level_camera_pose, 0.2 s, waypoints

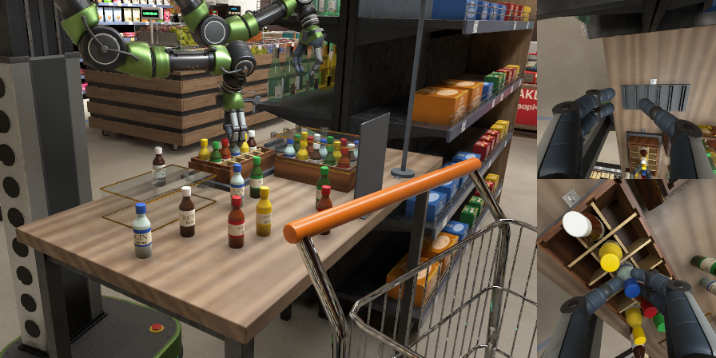R -89 347 1342, 7 99 -13, 45 -14 -88, 11, tips 0 -13 144, 12 14 146, -12 15 146. L 134 182 1726, -12 99 10, 73 16 -66, 32, tips 0 26 145, 12 -24 147, -12 -24 147. Base. Camera 1283, 1 32 95, 100 -3 0
R478587586507599487545486412011t500500500i500500500m500500500 L534546682488599510573516434032t500500500i500500500m500500500 B500500500

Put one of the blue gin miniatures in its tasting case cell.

R478583585507599487545485412032t500488501i500511500m500510500 L534546682488599510573516434033i500499500
